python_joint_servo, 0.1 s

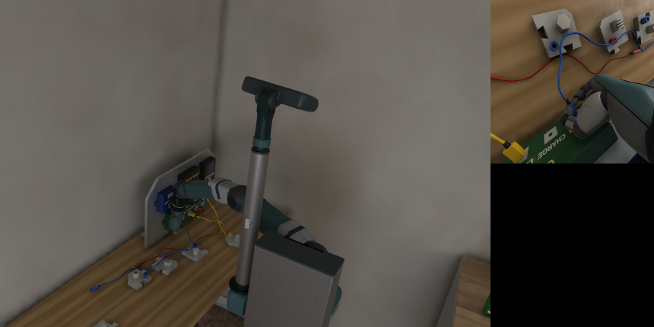R joints -73 73 42 51 -123, 308 690 871, 63 34 -70, -72 -8 -69, 0, tips 22 37 106, 19 57 108, 6 45 62. Torso joints 671. Base. Camera -1125 -302 2020, 81 40 -42, 48 -87 11
arm.servo_j([-1.276, 1.276, 0.739, 0.893, -2.149])
arm.gripper.move(0.000)
arm.move_thumb(0.022, 0.037, 0.106)
arm.move_index(0.019, 0.057, 0.108)
arm.move_middle(0.006, 0.045, 0.062)
torso.move(0.671)
base.move(0.000, 0.000, 0.000)

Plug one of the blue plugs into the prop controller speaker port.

arm.servo_j([-1.277, 1.269, 0.751, 0.885, -2.144])
arm.move_thumb(0.022, 0.043, 0.102)
arm.move_index(0.020, 0.050, 0.104)
